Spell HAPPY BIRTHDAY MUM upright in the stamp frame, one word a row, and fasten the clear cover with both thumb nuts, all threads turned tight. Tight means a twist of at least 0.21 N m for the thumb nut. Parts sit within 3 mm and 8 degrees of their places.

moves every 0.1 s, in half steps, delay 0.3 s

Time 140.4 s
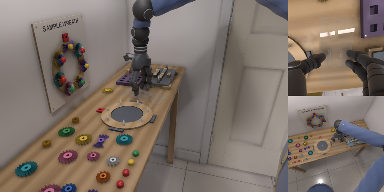C526 R496609493500600500549500587054t500461677i515537678m485537678e597483514

Rt500506498i500496498m500496498
Rt500513495i500492496m500492496
Rt500520493i500489495m500489495
Ri500488496m500488496
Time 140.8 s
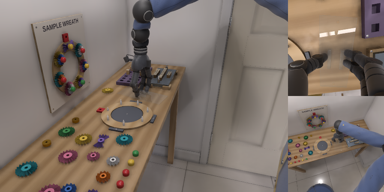C526 R496611493500600500549500587041t500466678i515530679m485530679e596484514

R501498497i500486496m500486496
Rt500518495
hold
R501494497
R501476497
R499454498e511476494
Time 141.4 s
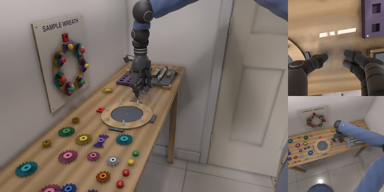C526 R496611493500600500549500587039t500468676i515530678m485530678e596484514

R500430496
R501418497500502500500
R507424508500510500500
R515442522500518500500
